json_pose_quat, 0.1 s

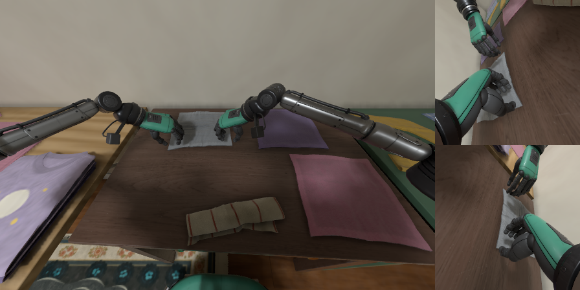R 593 -29 821, 19 -1 -98, 22 98 3, 32, tips 15 24 124, 21 70 125, 4 71 125, -12 71 121, -28 73 109. L 575 185 817, 21 0 -98, -19 98 -4, 31, tips 15 -24 124, 21 -70 126, 4 -70 125, -13 -71 121, -28 -72 109. Base. Head 3 32. Camera 204 -19 1195, 69 6 -72, 5 -100 -3
{"right": {"position": [0.593, -0.029, 0.821], "rotation": [0.094, 0.110, 0.989, 0.003], "gripper": 0.032, "thumb": [0.015, 0.024, 0.124], "index": [0.021, 0.070, 0.125], "middle": [0.004, 0.071, 0.125], "ring": [-0.012, 0.071, 0.121], "little": [-0.028, 0.073, 0.109]}, "left": {"position": [0.575, 0.185, 0.817], "rotation": [0.104, -0.098, 0.990, -0.011], "gripper": 0.031, "thumb": [0.015, -0.024, 0.124], "index": [0.021, -0.070, 0.126], "middle": [0.004, -0.070, 0.125], "ring": [-0.013, -0.071, 0.121], "little": [-0.028, -0.072, 0.109]}, "base": [0.000, 0.000, 0.000], "head": [0.052, 0.557]}

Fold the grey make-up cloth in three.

{"right": {"position": [0.605, -0.028, 0.809], "rotation": [0.104, 0.058, 0.993, 0.002]}, "left": {"position": [0.581, 0.184, 0.808], "rotation": [0.107, -0.100, 0.989, -0.010], "gripper": 0.032, "index": [0.021, -0.071, 0.126], "ring": [-0.013, -0.070, 0.121]}}
